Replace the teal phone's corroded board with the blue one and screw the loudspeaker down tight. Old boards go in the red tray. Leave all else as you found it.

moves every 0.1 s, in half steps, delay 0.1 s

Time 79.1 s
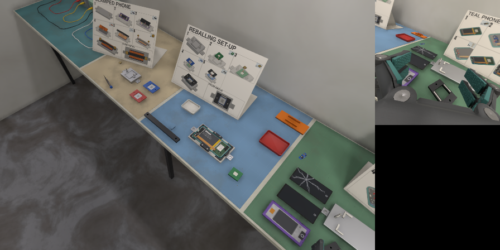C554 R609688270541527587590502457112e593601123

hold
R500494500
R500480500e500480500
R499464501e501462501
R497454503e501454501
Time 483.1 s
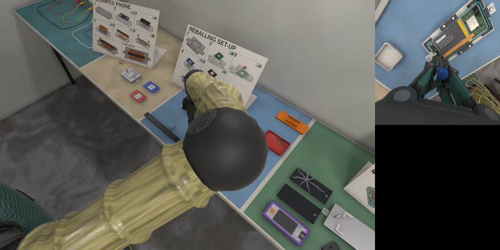C554 R506692391500600500477500403008e510569291

R502508507500538500500
R503508506500538500500
R503506506500540500500
R503508506500540500500
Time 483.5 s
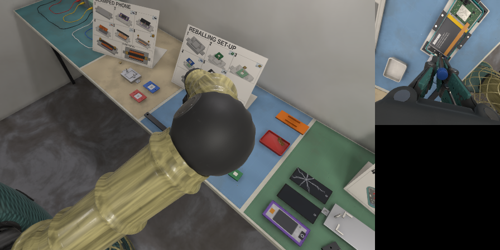C554 R506692392500600500453500412008e507566294

R505508507501538501500
R505508507501538501500
R506508505500540500500
R506508503500540500500
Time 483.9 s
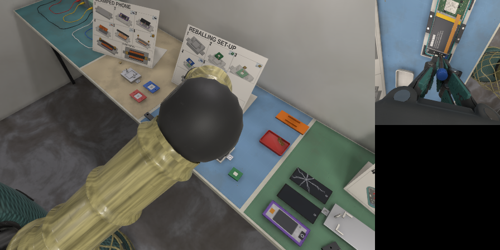C554 R507692394500600500427500432008e502562299

R504508504501538501500
R506508503501538501500
R507508504500538500500
R506508503500540500500
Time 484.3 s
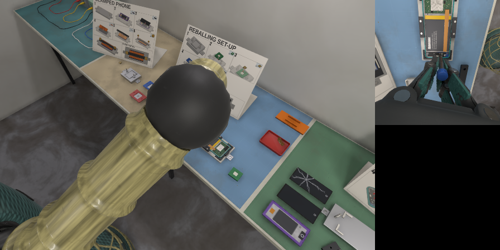C554 R509692395500600500410500456008e498560302

R506508503500540500500
R507508501500532500500
hold
R500508500501504501500
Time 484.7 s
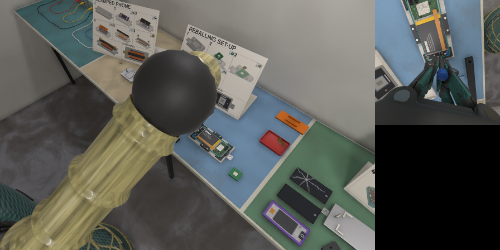C554 R510692395500600499402500480008e494558305

hold
hold
R500498500
R500496500
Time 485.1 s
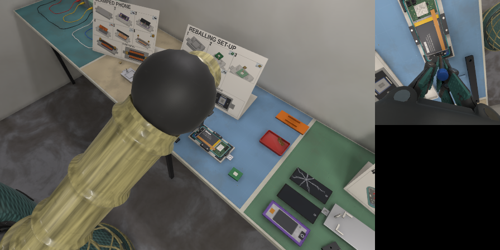C554 R510692395500600499402500481008e495558305

hold
hold
hold
hold
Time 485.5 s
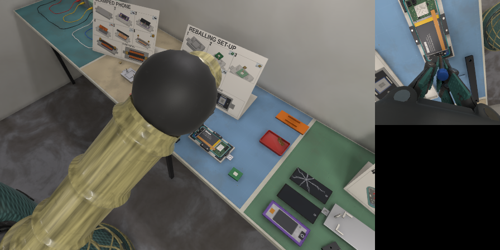C554 R510692395499600500402499481008e495558304

hold
R500496500
R497492500500492500500
R493494499500454500500
R487498496500416500500
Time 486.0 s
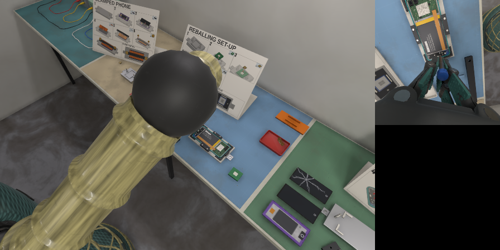C554 R509691395500600500406500467008e496558302

R488502492500398500500
R488500489500392500500e553538457
R491500486500392500500e555542455
R495500485501394501500e549542458
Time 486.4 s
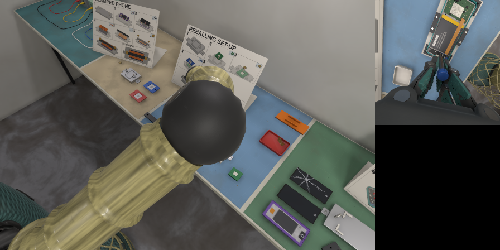C554 R507691393500600500458500409008e507566294

R498500485501394501500e546542458
R501500484500394500500e544542461
R506500484500394500500e540542463
R511500485500394500500e537542463
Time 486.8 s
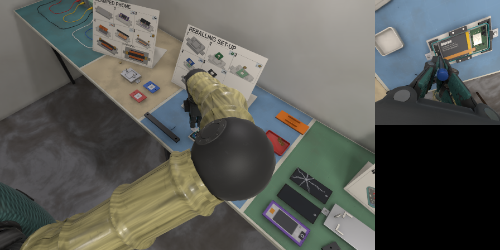C554 R508691390500600500536500407008e517575285

R514500485500396500500e534542466
R515500489500396500500e530540470
R517500494499398501500e534554472
R517500496499400501500e549588464
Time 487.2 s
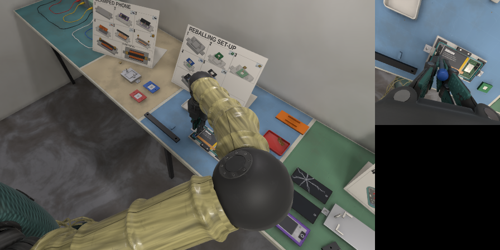C554 R511691387500600500591500459008e524585278

R514500497500432500500e541578470
hold
R499498501500496500500
hold
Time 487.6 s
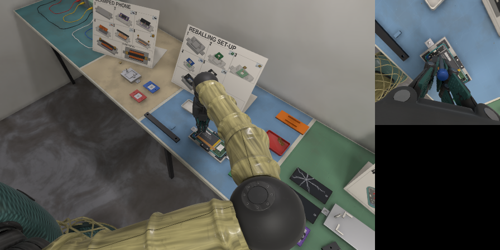C554 R513691387500600500599500488008e529595274

hold
hold
hold
hold
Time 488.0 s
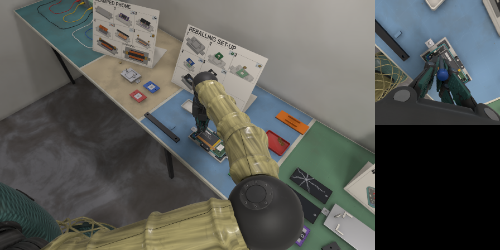C554 R513691387500600500599500488008e529595274

hold
R494496500
hold
hold
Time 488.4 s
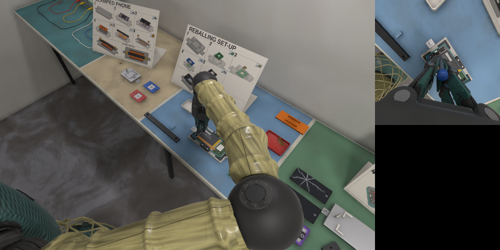C554 R513691387500600500599500488008e529595274

R500500500
R500500500
hold
R500502503
R502502504
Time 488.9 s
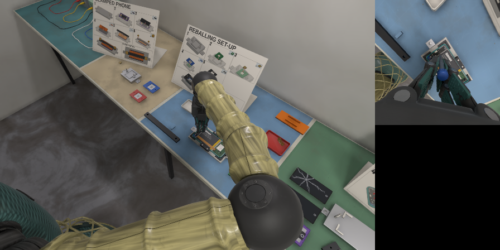C554 R513691387500600500599500488008e529595275

R502502504
hold
hold
hold
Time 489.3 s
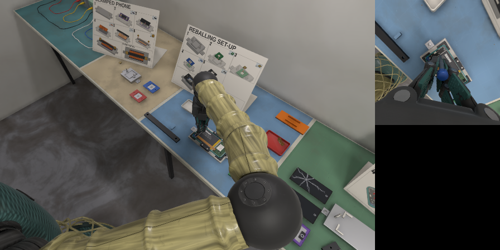C554 R513692388500600500599500488008e529595275

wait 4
R500498500
hold
hold
R499500499
hold
R497502500
R497502500
R497502500
hold
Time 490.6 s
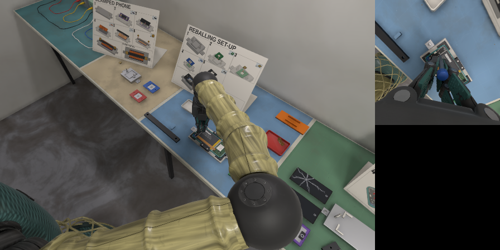C554 R513692388500600500599500488008e529595275

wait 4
R499500499
R497498500
hold
R499500501
hold
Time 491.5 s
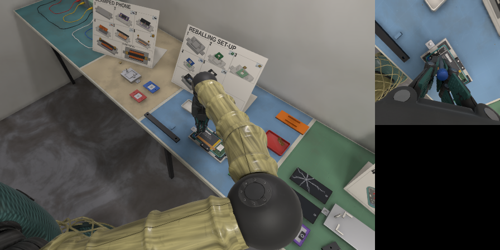C554 R513692388500600500599500488008e529595275

hold
hold
R499500501
hold
hold
R500500500
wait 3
R496500502500514500500
R493500502500530500500
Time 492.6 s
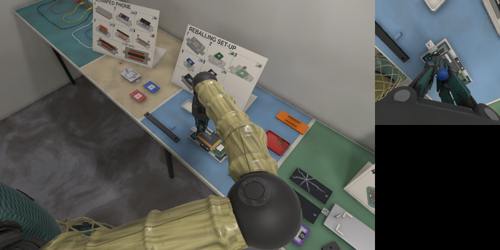C554 R513692388500600500599500487008e529594276

R492500503500536500500
R492502503500538500500
R492502503500538500500
R492502503500538500500
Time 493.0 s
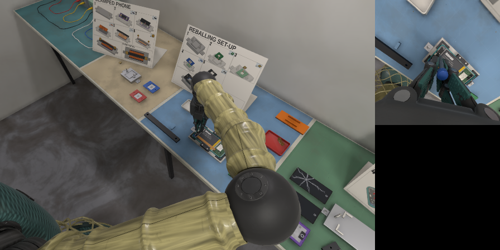C554 R511692388500600500592500460008e527592277

R492502503500538500500
R492500503500540500500
R494500503500540500500
R494502503500538500500
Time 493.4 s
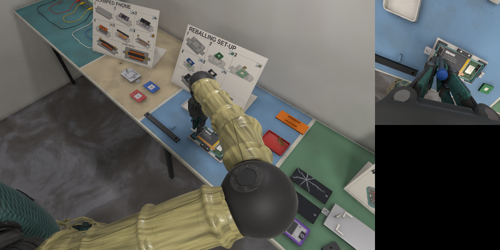C554 R510692389500600500576500435008e525588279

R496502504499538501500
R496500507499538501500
R498502509500538500500
R496502507500538500500
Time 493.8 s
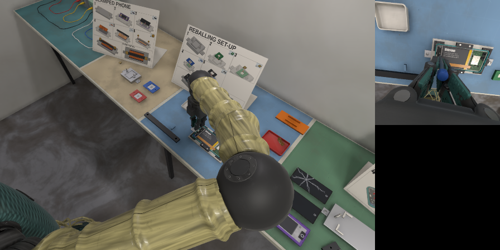C554 R509692390500600500555500416008e523585282

R496502507500538500500
R496500507500538500500
R496502507500540500500
R496502507500540500500
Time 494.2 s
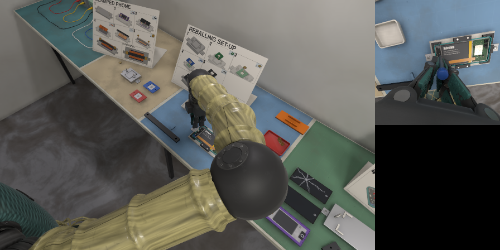C554 R509692392500600500528500404008e521582285

R497500506500538500500
R499500507500538500500
R499500507500538500500
R499502507500538500500
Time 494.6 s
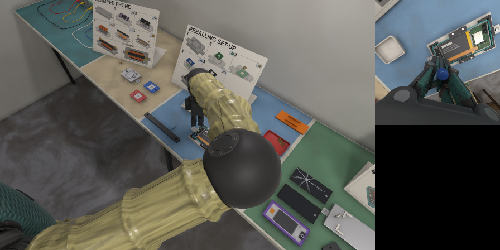C554 R508692393500600500502500400008e518579287

R500502508500538500500
R502500507500538500500
R502500507500538500500
R502502507500538500500
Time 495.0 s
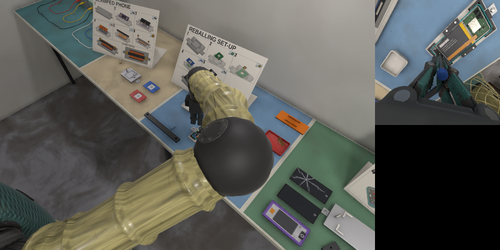C554 R509692395500600500470500405008e514575291

R502500507500538500500
R503500506500538500500
R503502506500540500500
R505502507500540500500
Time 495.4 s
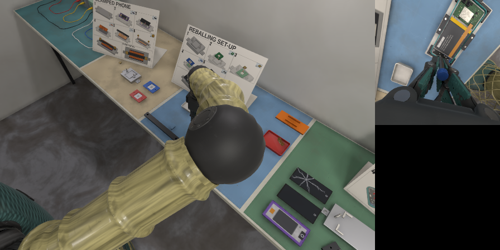C554 R509692396500600500444500417008e511572294

R505502507500538500500
R504500504500538500500
R504502504500538500500
R504502504501538499500
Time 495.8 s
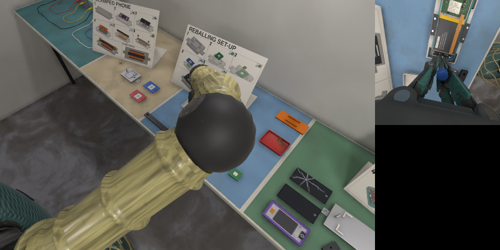C554 R510692397499600500424499435008e509569296

R504502504501538499500
R506502503500538500500
R507500504500538500500
R507500504500538500500
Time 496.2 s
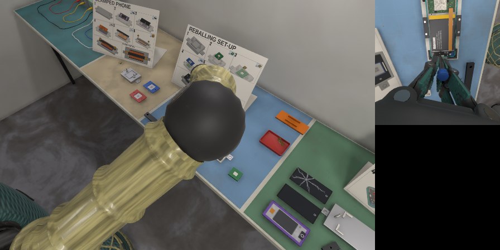C554 R512692398500600500407500463008e504566300

R506502503500538500500
R506502500500538500500
R506500500500538500500
R506502500499540499500
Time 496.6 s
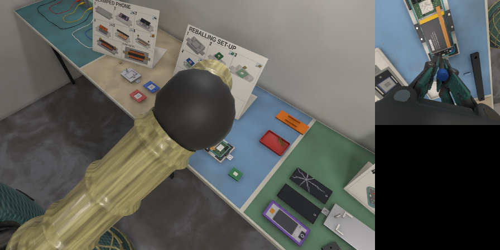C554 R513692398499600500400499491008e500563303

R506502500499540499500
R507502498501538499500
R507502498501538499500
R507502498500538500500
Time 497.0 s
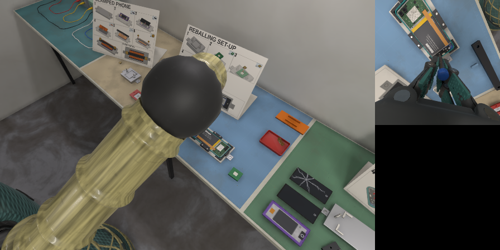C554 R515692398500600500402500521008e496560306

R503502500500524500500
R501500501500508500500
R500500500
hold
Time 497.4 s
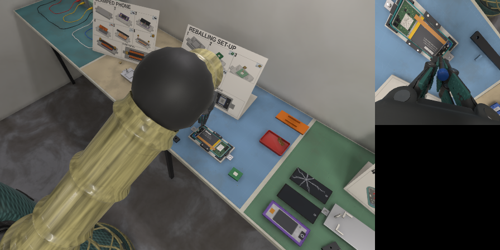C554 R516692398499600500406499535008e494559307

R500500500501500499500
R501502499501514499500
R504502498500528500500
R506502497499536499500
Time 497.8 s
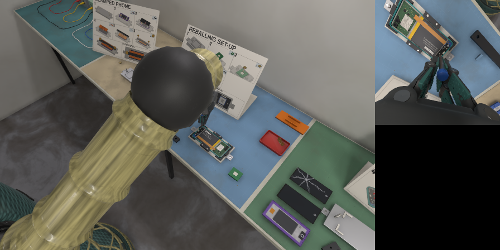C554 R516692398500600501409499542008e493558308

R506502497499538499500
R504502496500538500500
R505502494500538500500
R505502494500538500500
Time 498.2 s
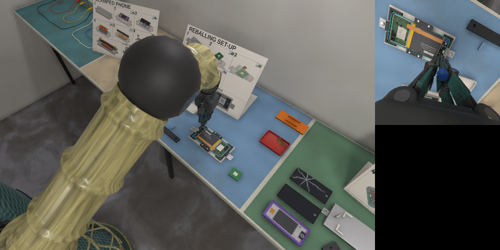C554 R517692397499600500424499566008e488556311

R504502496500538500500
R504502496499538499500
R504502493499538499500
R503502494501538499500
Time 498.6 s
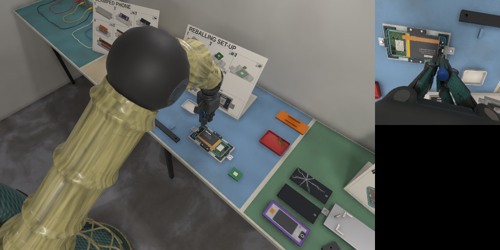C554 R518692396499600500446500584008e483554314

R504502493501538499500
R504502493499538499500
R501502493499538499500
R500502494499538499500
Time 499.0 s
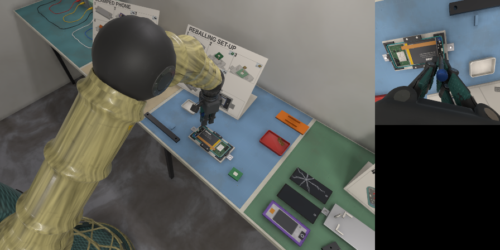C554 R519692395500600500472500596008e478552317

R500502492500538500500
R500502492500538500500
R500502492499538499500
R498502493499536499500
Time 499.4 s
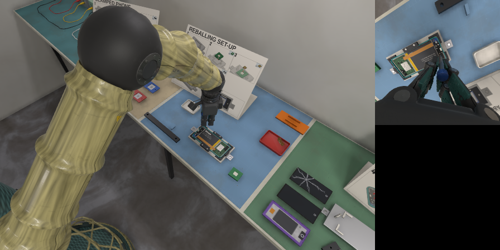C554 R519692393499600501501499600008e473551320

R498502493499536499500
R500502492500538500500
R497502492500538500500
R497502492499538499500
